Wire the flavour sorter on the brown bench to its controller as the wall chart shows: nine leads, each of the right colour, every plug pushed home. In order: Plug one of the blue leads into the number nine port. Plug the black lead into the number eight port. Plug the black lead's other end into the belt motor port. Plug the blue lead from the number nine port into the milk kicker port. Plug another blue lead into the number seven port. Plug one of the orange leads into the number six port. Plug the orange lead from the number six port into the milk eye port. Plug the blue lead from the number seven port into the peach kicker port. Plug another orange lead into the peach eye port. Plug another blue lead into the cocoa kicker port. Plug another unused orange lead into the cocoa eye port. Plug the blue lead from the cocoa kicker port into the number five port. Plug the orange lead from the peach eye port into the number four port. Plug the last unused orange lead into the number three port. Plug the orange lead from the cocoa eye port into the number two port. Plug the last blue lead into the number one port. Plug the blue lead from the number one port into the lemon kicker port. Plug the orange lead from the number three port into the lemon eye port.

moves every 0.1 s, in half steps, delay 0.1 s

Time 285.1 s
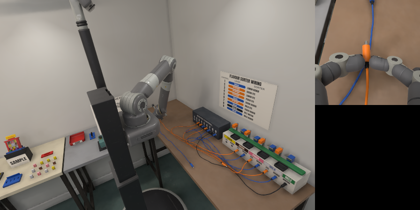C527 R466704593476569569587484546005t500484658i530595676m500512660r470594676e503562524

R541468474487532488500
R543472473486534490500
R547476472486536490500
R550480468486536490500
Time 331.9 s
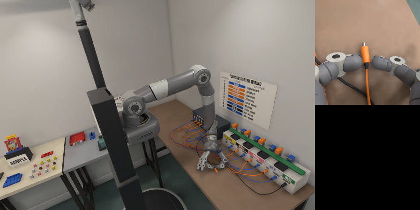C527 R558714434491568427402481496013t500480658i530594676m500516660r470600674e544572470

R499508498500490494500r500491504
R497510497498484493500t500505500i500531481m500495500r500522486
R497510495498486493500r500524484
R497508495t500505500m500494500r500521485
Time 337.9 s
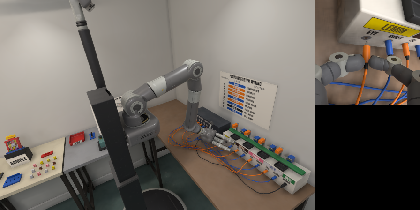C527 R585708481578562490527453416005t500483658i530599674m500512661r470607671e538566485

R507500504
R506500502501500498500
R504500499503492488500
R503500497506486477500m500494497
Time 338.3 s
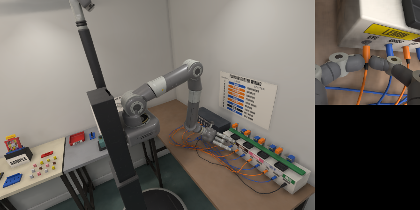C527 R587707482579561491526453416005t500483658i530599674m500512660r470608671e538566485

R504502495508482473500i500498501m500493496r500502499
R503502497510482472500t500505497i500497502m500492496r500501499
R501502496510482472500t500506497m500491495
R501502496509482474500t500507496i500497501m500490494
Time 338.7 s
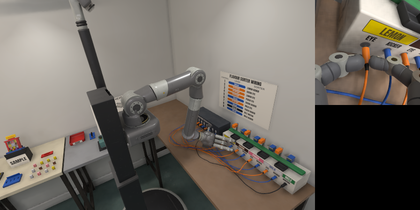C527 R587707481589544505528453416005t500483658i530598675m500512660r470608670e541577483

R502502499507488483500i500498501m500489494r500496502
R504500501r500495503
R506498502i500499500r500495503
R508498502r500495503
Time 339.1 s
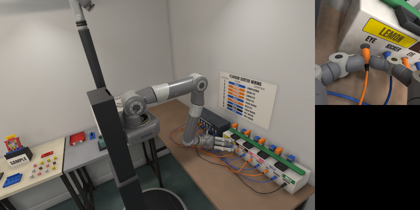C527 R587707481593535513529453417005t500483658i530595676m500512660r470604672e543586480

hold
R506500502
hold
hold
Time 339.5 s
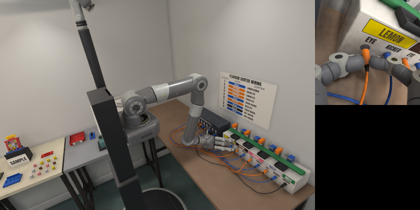C527 R588707482593535513529453417005t500484658i530594676m500512660r470601674e543586480

R504500501t500504498m500494497
R502500501t500501500m500499500
R501500498t500498500m500501500
R499500498t500497500m500503500
R493504494496502507500t500496500m500504500
R488508490494504513500t500498500i500507497m500504500r500506497
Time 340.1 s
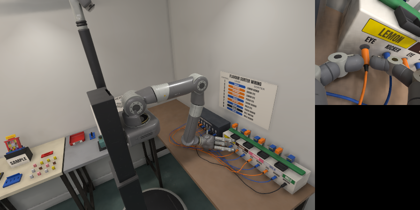C527 R587708481593536513529453417008t500482658i530594676m500514660r470601674e543587480

R487508488494506515500i500518490r500513491
R485508487494506515500i500520489r500512492
R490506493497502512500i500516490r500507495
Ri500512491r500515488
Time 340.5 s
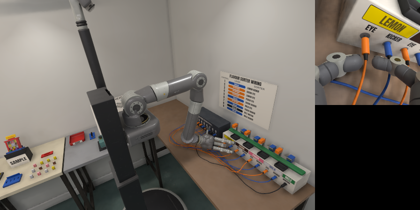C527 R585710479589545508531453418013t500480658i530612667m500517661r470609669e542582482

Rt500501500i500510492
Rt500505500i500508494m500495500r500511491
hold
R502500501t500505500m500494500
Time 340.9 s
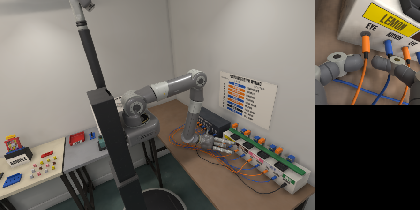C527 R584710479588547508532453418009t500482658i530624657m500515661r470622659e542581482

Rt500504500m500494500
Rt500504500m500494500
Rt500504500m500499499
Rt500500499m500498498
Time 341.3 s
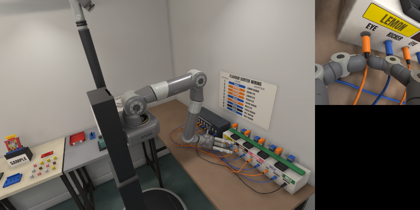C527 R584710479588547508532453418001t500486659i530625657m500510662r470625657e542581482

Rt500502498i500499501m500494497r500499501
Rt500503498i500496504m500492496r500496503
Ri500494505r500494505
Rt500504498i500493506m500492496r500494505
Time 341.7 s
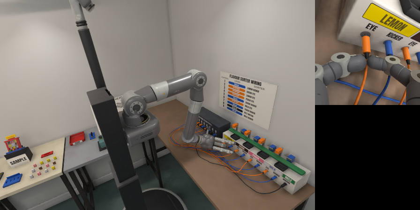C527 R585710479588547508532453418000t500486658i530623659m500510661r470622660e542581482

Ri500493506r500492506
Rt500505497i500492506m500491495r500492506
Rm500490495r500492506
Ri500495503m500490494r500492505
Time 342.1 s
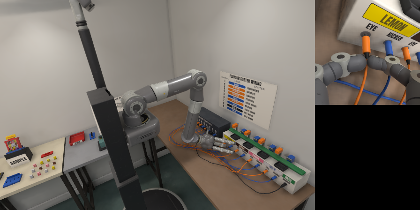C527 R585710479588547508532453418000t500486658i530612667m500509661r470613666e542581482

Ri500499501r500492505
R501496504r500493504
R502494507i500502498r500493504
R508494508
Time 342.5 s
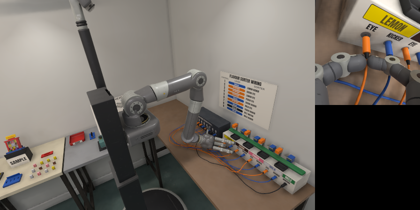C527 R584709479588547508532453418000t500486658i530607671m500509661r470604672e542580482

R514496508i500501499r500495502
R520498510
R522498510r500496502
R520496510
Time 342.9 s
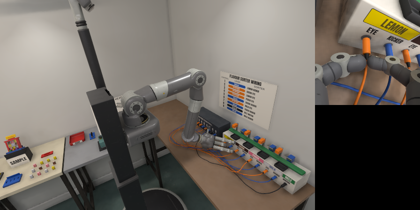C527 R586709480588547508532453418000t500486657i530603673m500509660r470598675e541579482

hold
hold
R505498504t500505498i500503498m500491496r500501499
R498498499t500501499i500513491m500498498r500513493
R494498498t500497500i500520485m500505499r500521487
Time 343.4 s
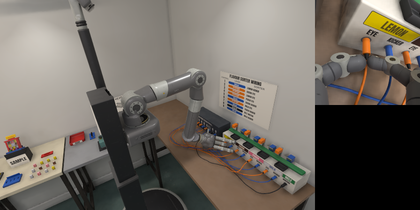C527 R586709480588547508532453418000t500486657i530603674m500509660r470596676e541579482

R490494497t500495501i500518487m500508500r500521486
R484482500t500495500m500508500r500516489
R481468503t500497500i500505496m500504501r500511491
R476456506i500505495r500506495
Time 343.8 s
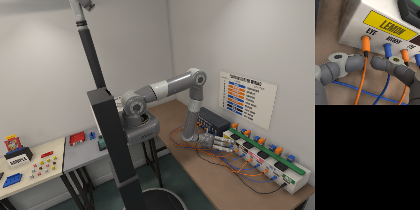C527 R584707480588547508532453418010t500482658i530620661m500516660r470619662e541578482

R472444505t500496500m500503500
R471430494t500488501m500512500
R471422484t500481503i500505496m500520504
R473418478t500481510m500525516
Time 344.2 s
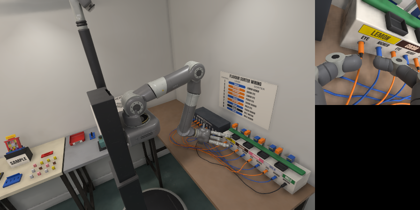C527 R578695480588547508532453418020t500477658i530620661m500521660r470624657e539566482

R473418478t500472517m500527517
R473416478t500472514m500521510
R473416478t500471509m500525504
R480436482t500472503i500502498m500527501
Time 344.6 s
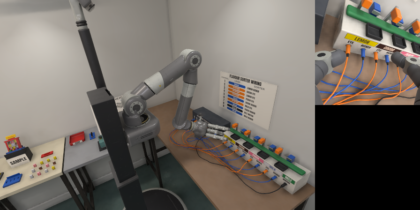C527 R571676475588547508533453418081t500448673i530623658m500552677r470624657e533548478

R492470492t500472500m500529500
Rt500481500m500521500
Rt500488500m500512499
Rm500504500
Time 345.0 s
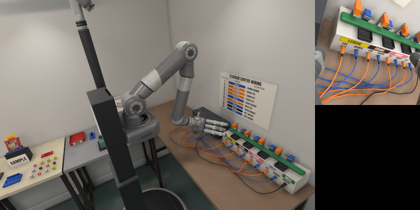C527 R569668473588547508533453418148t500415677i530623659m500586678r470624657e529539475

Rt500495499
hold
hold
hold
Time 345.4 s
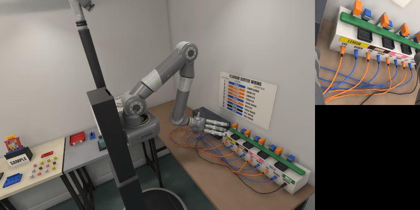C527 R569668473588547508532453418152t500408676i530623659m500591678r470624657e529539475

hold
hold
hold
hold
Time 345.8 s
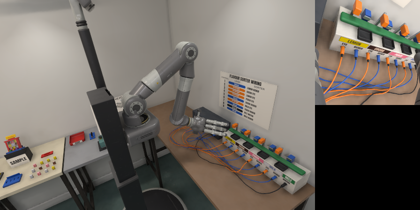C527 R569668473588547508532453418152t500407676i530623659m500590678r470624657e529539475

hold
hold
hold
hold
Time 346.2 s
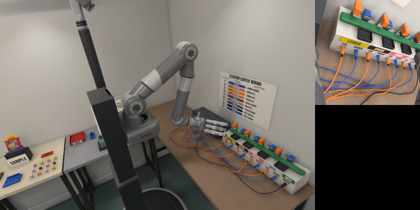C527 R569668473588547508532453418152t500407676i530623659m500590678r470624657e529539475

done
